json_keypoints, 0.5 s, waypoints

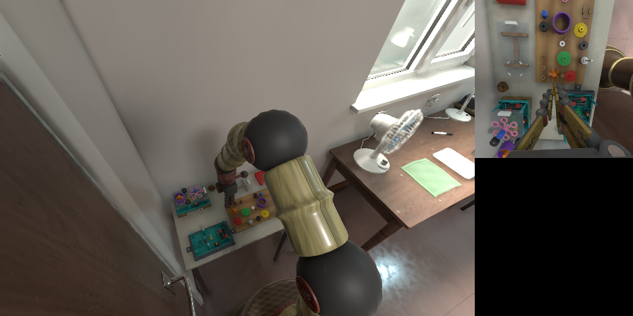R 552 132 124, 0 -1 -100, -95 -32 0, 3. Camera 57 180 976, 66 -12 -74, -17 -99 0
{"arm": {"points": [551.6, 133.0, 244.4, 562.8, 135.8, 124.4, 540.7, 128.3, 124.5]}}

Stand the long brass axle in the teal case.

{"arm": {"points": [463.0, 196.3, 266.7, 471.7, 199.0, 146.6, 452.7, 192.6, 146.8]}}
